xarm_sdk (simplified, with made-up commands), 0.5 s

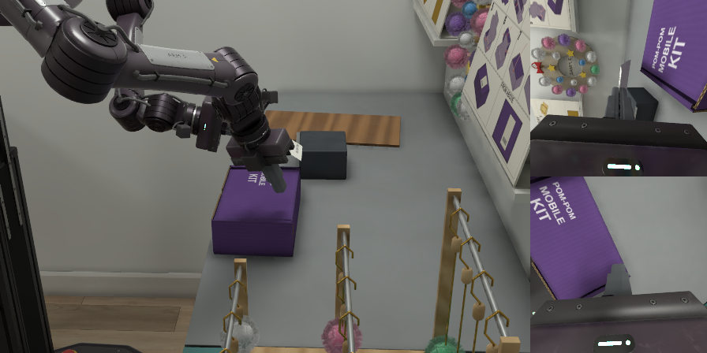R 516 -51 139, 33 24 -91, 91 -34 24, 0. L 445 168 152, 98 2 -21, -21 0 -98, 0. Base. Camera 635 -1277 767, -10 89 -44, 99 11 -2
right.set_servo_cartesian([516.3, -51.1, 138.9, 165.3, -19.6, 74.5])
right.set_gripper_position(0)
left.set_servo_cartesian([444.7, 167.8, 152.1, -102.0, 0.2, -88.7])
left.set_gripper_position(0)
base.move(0.0, 0.0, 0.0)

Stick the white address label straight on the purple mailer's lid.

right.set_servo_cartesian([515.1, -43.9, 136.6, 166.8, -19.2, 74.0])
left.set_servo_cartesian([421.3, 60.6, 141.7, -102.0, -0.1, -89.5])
